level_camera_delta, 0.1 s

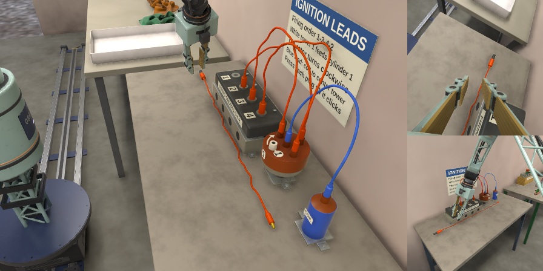R -27 567 1102, -2 92 39, 85 -19 49, 38. Camera 712, 0 64 77, 100 0 0

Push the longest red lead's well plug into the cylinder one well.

R511505554493510504500
